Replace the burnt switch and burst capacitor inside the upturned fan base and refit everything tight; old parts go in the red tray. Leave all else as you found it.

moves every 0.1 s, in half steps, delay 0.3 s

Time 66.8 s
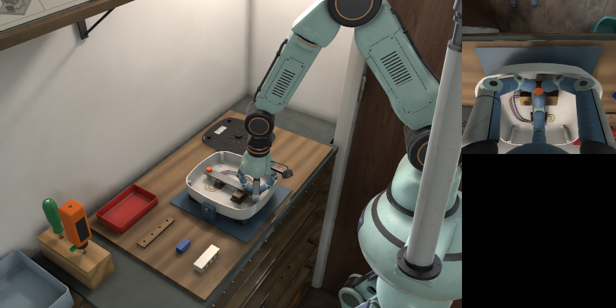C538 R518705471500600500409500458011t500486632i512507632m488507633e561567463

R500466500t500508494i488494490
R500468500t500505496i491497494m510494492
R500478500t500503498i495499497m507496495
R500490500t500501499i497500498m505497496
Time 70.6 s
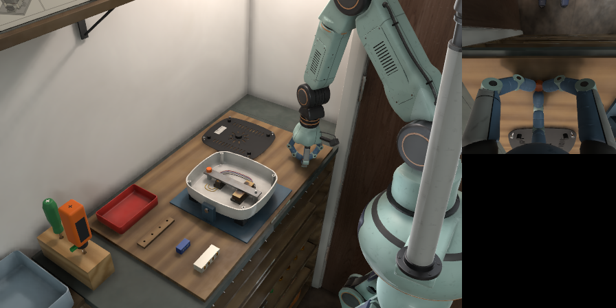C538 R560720523500600500409500458011t500486632i512508632m488506631e574575499

hold
R499506497t500502499i496497498m503498498
Rt500499500i499500500m500499500
Rt500498500i502501500m498501500
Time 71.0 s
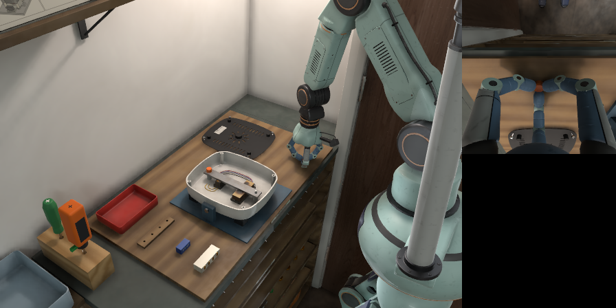C538 R560720523500600500409500458012t500486632i512508632m489506631e574575499

Rt500496500i504502500m496502500
R500504500t500489502i510505500m490506501
Rt500483502i515507500m485509501
Rt500488501i511505500m489507501
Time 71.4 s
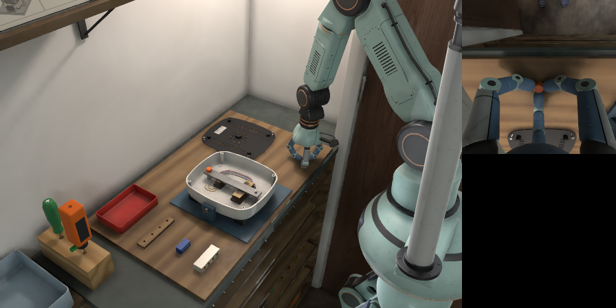C538 R560721523500600500409500458016t500483632i513509632m487507631e573576499

Rt500492501
Ri502501501
Rt500498500
hold
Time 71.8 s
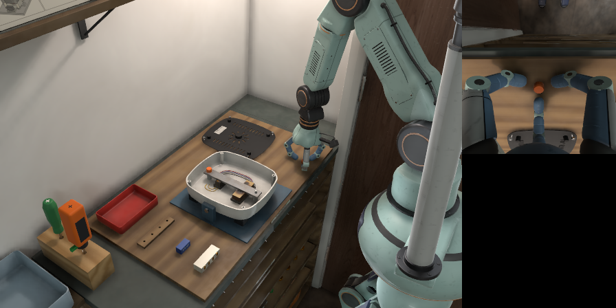C538 R560721523500600500409500458044t500469633i526515632m474515632e573576500

hold
Rt500501500
Rt500502500
hold
hold
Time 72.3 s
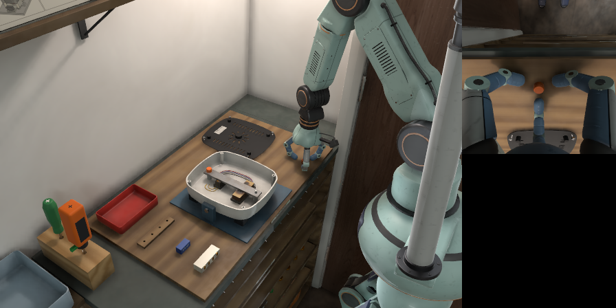C538 R560721523500600500409500458047t500467633i527516633m473515632e573576500

hold
Ri500499500
R500492500
R500474500
R500470500
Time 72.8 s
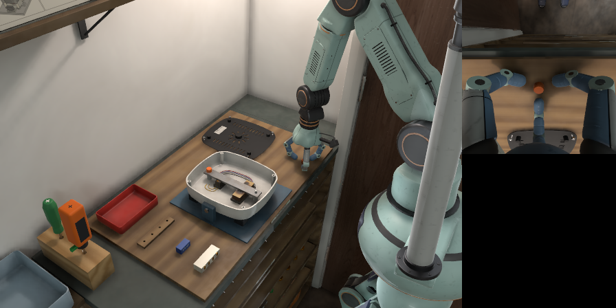C538 R560721523500600500409499458046t500469633i527516633m473515632e573576500

R500482500
R500494500i500501500
R499498502
hold
